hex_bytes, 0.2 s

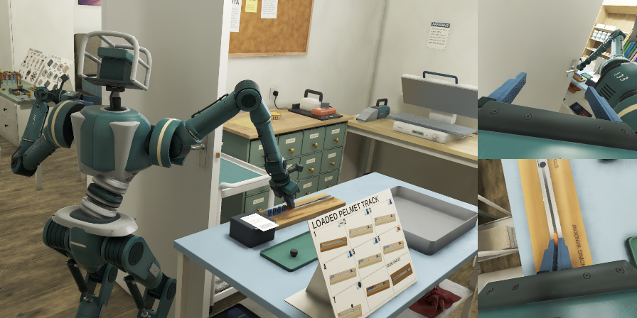R 263 738 1735, 39 86 34, 66 0 -75, 4. L -570 459 1997, 100 7 2, 2 -3 -100, 110. Base. Camera 796, 3 31 95, 100 -8 0

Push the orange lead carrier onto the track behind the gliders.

81980080F803807822DA8800800800800800800000800800800
